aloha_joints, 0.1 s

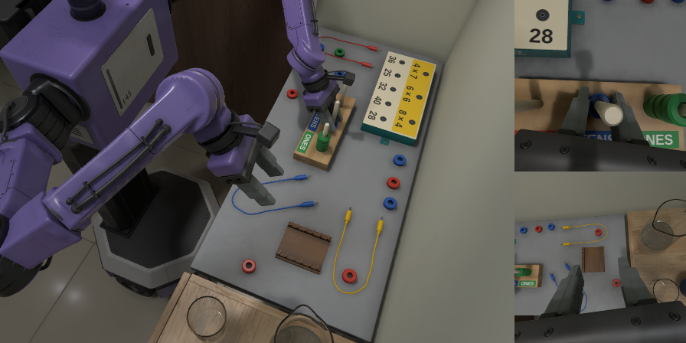R joints 114 59 97 116 53 106 17, 518 -202 355, 56 7 -83, 12 -99 0, 48. L joints 118 48 39 114 50 46 58, 553 216 52, 50 -9 -86, -17 -99 0, 31. Torso joints 721. Camera 629 -547 974, -19 49 -85, 93 38 1
[2.058, 0.836, 0.685, 1.984, 0.873, 0.802, 1.008, 0.33, 1.988, 1.026, 1.688, 2.018, 0.928, 1.848, 0.302, 0.51, 0.721]

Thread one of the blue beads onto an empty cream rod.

[2.057, 0.836, 0.685, 1.983, 0.874, 0.802, 1.008, 0.51, 1.988, 1.026, 1.688, 2.018, 0.928, 1.848, 0.302, 0.51, 0.721]
